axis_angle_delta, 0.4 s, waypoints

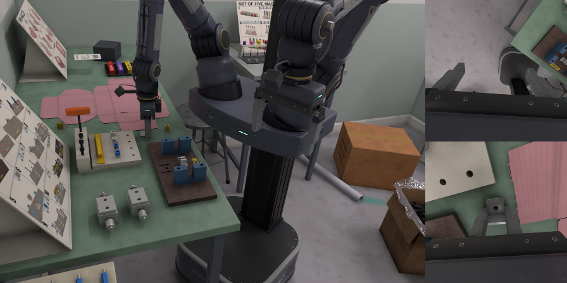R 323 -230 18, 0 -1 -100, -63 -78 1, 29. L 433 317 287, 0 0 -100, 0 -100 0, 110. Base. Camera 993 593 633, -67 -53 -52, -66 75 7

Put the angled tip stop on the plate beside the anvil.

right position: 0.0 0.0 6.4; rotation: 0.37 -0.92 0.15 0.2; gripper: 0.0
left position: 0.0 0.0 0.0; rotation: 0.25 -0.97 -0.04 0.1
base: 0.0 0.1 0.1
